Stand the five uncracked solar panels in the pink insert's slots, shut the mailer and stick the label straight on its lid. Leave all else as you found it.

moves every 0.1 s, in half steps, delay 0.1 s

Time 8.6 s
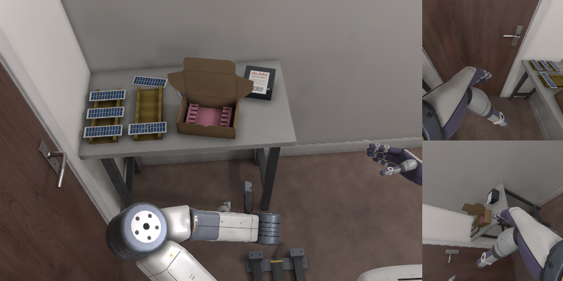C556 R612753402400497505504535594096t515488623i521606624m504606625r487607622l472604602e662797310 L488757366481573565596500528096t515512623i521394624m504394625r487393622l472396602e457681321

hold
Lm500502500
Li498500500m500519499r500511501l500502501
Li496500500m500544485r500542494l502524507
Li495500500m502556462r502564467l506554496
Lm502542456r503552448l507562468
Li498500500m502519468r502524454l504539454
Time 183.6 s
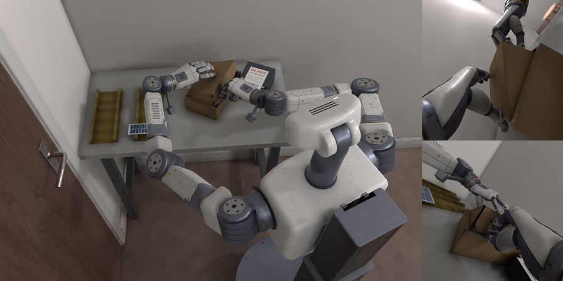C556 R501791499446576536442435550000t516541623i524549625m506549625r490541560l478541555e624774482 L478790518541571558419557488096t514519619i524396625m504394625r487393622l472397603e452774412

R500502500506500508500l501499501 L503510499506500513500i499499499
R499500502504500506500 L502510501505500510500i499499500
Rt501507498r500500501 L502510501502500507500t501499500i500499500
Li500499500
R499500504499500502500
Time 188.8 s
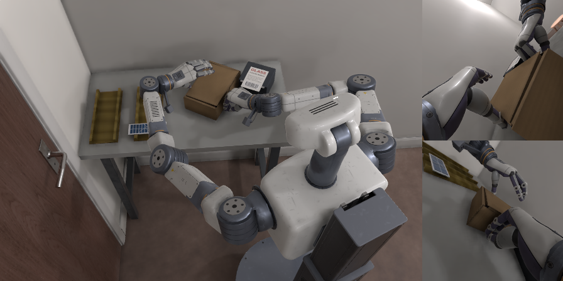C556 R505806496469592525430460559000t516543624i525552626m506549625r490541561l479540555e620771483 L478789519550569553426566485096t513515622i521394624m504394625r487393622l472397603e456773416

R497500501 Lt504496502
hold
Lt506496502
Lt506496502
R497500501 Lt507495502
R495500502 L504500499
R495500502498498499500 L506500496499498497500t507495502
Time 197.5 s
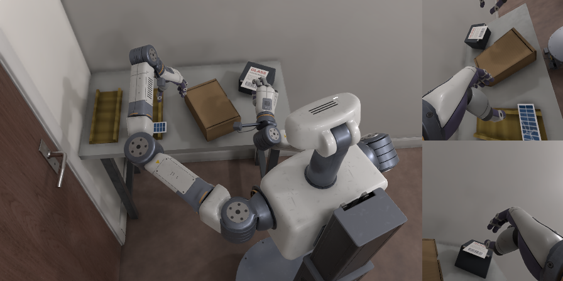C556 R529773492483547587522416550024t515528625i524566626m506567626r490540566l479539560e602814453 L452778489482598490413479455076t515498624i521408625m504408625r487407622l473408608e442744407

R500454500e497456501 L500452500e500454500
R500446500e493454502 L500446500e502452501
R500450500e496456501 L500450500e500454500
R500456500e500456500 L500456500e500456500
R502458501e500456500 L500458500e498456499
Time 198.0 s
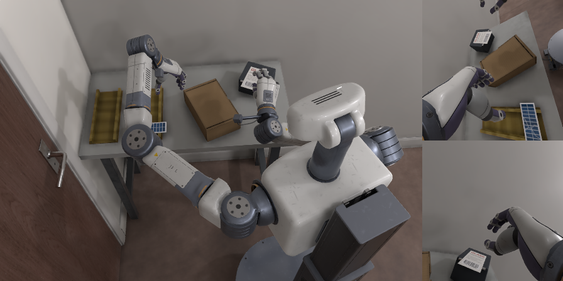C556 R529762492483547587522416550024t515528625i524566626m506567626r490540566l479539560e601805454 L452767489482598490413480454076t515498624i521408625m504408625r487407622l473408608e442734407

R502458501e500458500 L500458500e500458500
R500460500e500458500 L500460500e500460500
R500470500e505460498 L500470500e499464497
R500484500e508472496 L500484500e497478497
hold
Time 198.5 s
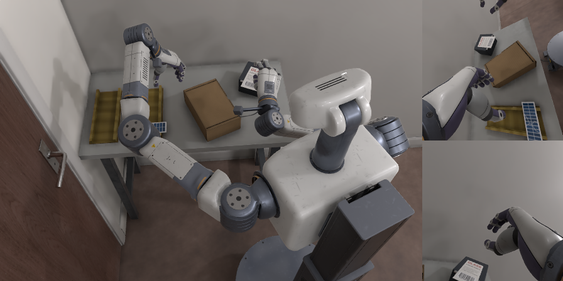C556 R529752492483547587522416550024t515528625i524566626m506567626r490540566l479539560e602792453 L452757489482598490413479455076t515498624i521408625m504408625r487407622l473408608e442722407

hold
hold
hold
hold
R500526506 L504528499500498500500
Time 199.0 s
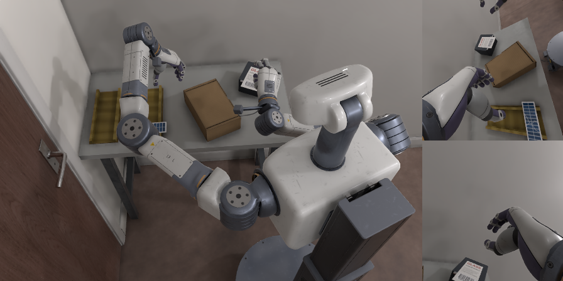C556 R529752492483547587522416550024t515528625i524566626m506567626r490540566l479539560e603792453 L452757489482598490413479454076t515498624i521408625m504408625r487407622l473408608e441722407

R500554513 L509558499500496500500
R500580519 L512584496500496500500
R499590521e538512484 L514588496502496501500
R501594522500502500500e534510487 L512576496500496500500
R501592522e529508485 L508552496500496500500
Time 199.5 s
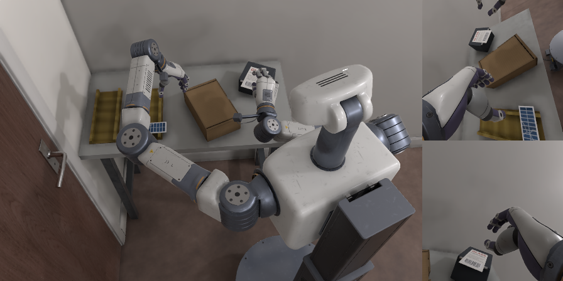C556 R529771497484547587522416550024t515528625i524566626m506567626r490540566l479539560e611796449 L455775488482598490415479451076t515498624i521408625m504408625r487407622l473408608e440733404

R501592522e523508483 L504526499
R501592522e518508485
R500572517
R499550510
R499524504
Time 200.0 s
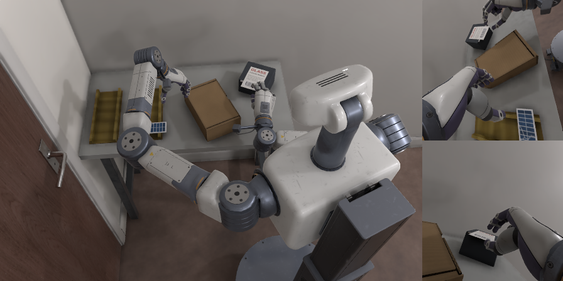C556 R530791501484547587522416549024t515528625i524566626m506567626r490540566l479539560e615798446 L455779488482598490416479451076t515498624i521408625m504408625r487407622l473408608e439734403

R500508500
hold
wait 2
R497502514t500504499i499498499m500498499
R494504528500498500500t501508498i499496499m500496498r500501498l500500498
R494504534t500503499i500498499m500498499r500501500l500499500
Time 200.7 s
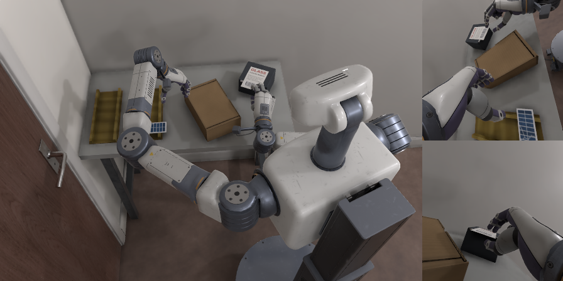C556 R530792502484547587522416550023t515528625i524566625m506566626r490540566l479539560e615798445 L455778488482598490416479451076t515498624i521408625m504408625r487407622l473408608e439734403

R494504534t500505499i500498500m500498499r500500498l500500499
R495502532t499497501i500502501m500501501r500500501l500500501
R495500526t500501500i500500501m500499500r500500499l500501500
R497500516t500501501i500497500m500497501r500500501l500500501
R497500508i500495500
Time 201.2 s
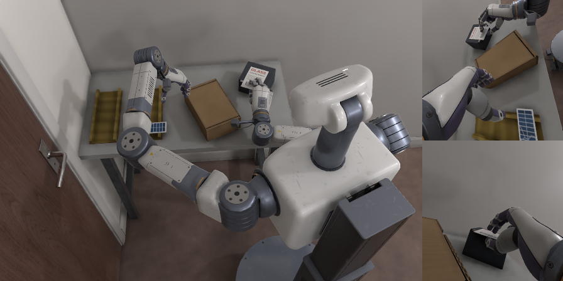C556 R528793511483547587522416550016t515533624i523564626m506564625r490541565l479540559e614796448 L455778488482598490416479451076t515498624i521408625m504408625r487407622l473408608e439734403

Rt500503501i500495500m500496501
Rt500503500i500495500m500495500
Rt500504499i500498499m500498499
Rt500504500i500495500m500495500
Rt500504500i500496500m500495500
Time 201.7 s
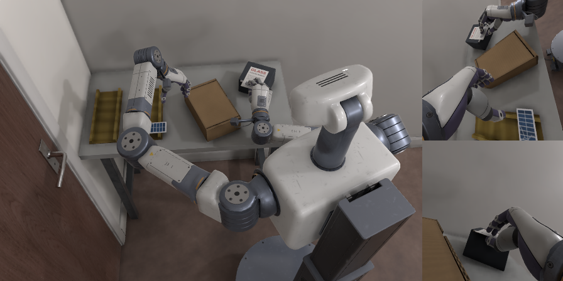C556 R528793511483547587522416550005t515537624i523557625m506558625r490540566l478539560e613796448 L455778488482598490416479451076t515498624i521408625m504408625r487407622l473408608e439734403

hold
Rt500501500i500496500m500499499
Rt500504498i500499499m500497498
Rt500509497i499497499m500495497r500500497l501500497
Rt501511496i499497498m500493497
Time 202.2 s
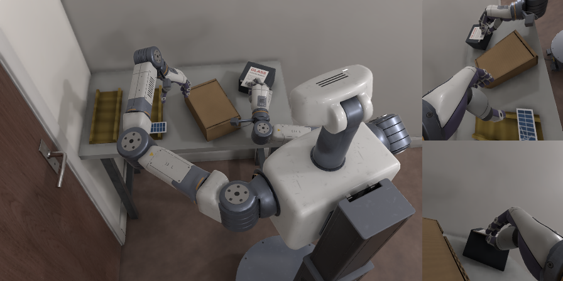C556 R528793511483547587522416550001t515539625i524553625m506556626r490540566l478539560e613796448 L455778488482598490416479451076t515498624i521408625m504408625r487407622l473408608e439734403

hold
Ri499496498m499493497r500500497l501500497
hold
Rt500508497r500500497
Rr500500497l500500498
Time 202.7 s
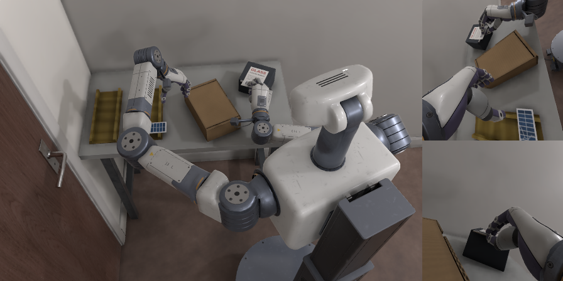C556 R528793511483547587522416550000t515541624i523553625m507556626r491540561l479539555e613796448 L455778488482598490416479451076t515498624i521408625m504408625r487407622l473408608e439734403

Rl500500498
Rm499492497r499501497
Rl500501498
R502498501
R502492501e502494507
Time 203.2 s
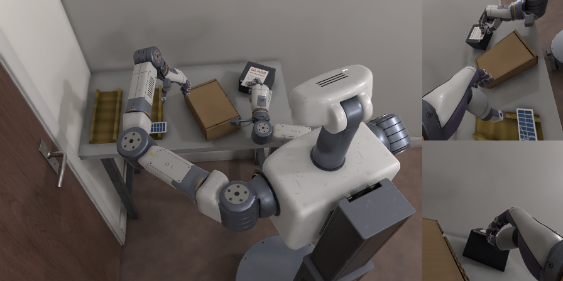C556 R528793511483547587522416550000t515541623i523553625m506556626r490541557l479540552e613796449 L455778488482598490416479451076t515498624i521408625m504408625r487407622l473408608e439734403

R500482500r500501499l500501499e501492509
R501474498e501494509
R498466495500498500500
R494460494500494500500t500504499i500497499m500497498r500502499l500501500
R489454494502490501500m500498498
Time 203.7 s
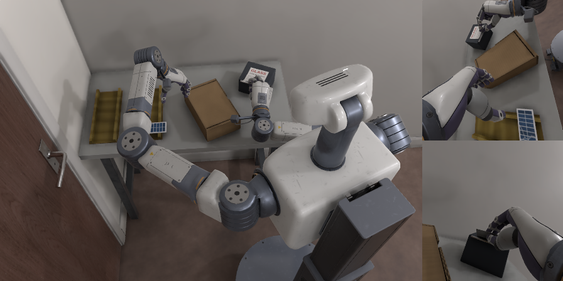C556 R528788511483547586521416550000t515542623i523553625m506553625r490542556l478541551e613795450 L455779488482598490416479451076t515498624i521408625m504408625r487407622l473408608e439734403

R488450492502488501500i499497499r500501500
R481450487500484500500
R471454481500478500500e503486520
R462460476500474500500e503484520
R455464471500468500500e504484518
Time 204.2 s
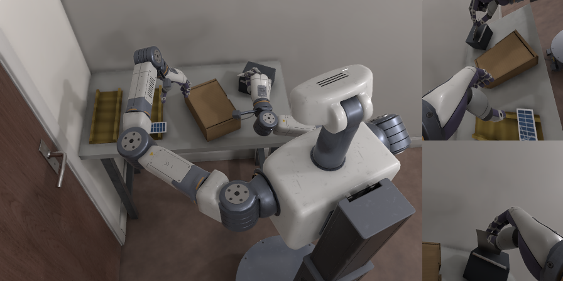C556 R522775507470547583514416552000t515542623i523553625m506554624r490543556l478542551e614791455 L455778488482598490416479451076t515498624i521408625m504408625r487407622l473408608e439734403

R450470467499464502500e505486517
R446478466499462502500e504486518
R446488466500462500500e505486517
R446494468500462500500e505484517
R447500469500462500500t500506498i499496499m500497499e505484517
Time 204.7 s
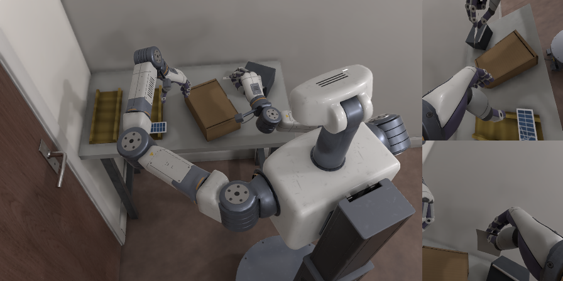C556 R509769499448547571499416555000t515542623i523553625m506554624r490543556l478542551e615788458 L455778488482598490416479451076t515498624i521408625m504408625r487407622l473408608e439734403

R447502469500462500500i499495498e504484518
R449504469500464500500t500507497m500496498e502484518
R454504473500468500500
R463502478500474500500
R476500485500482500500t500506499m500497499
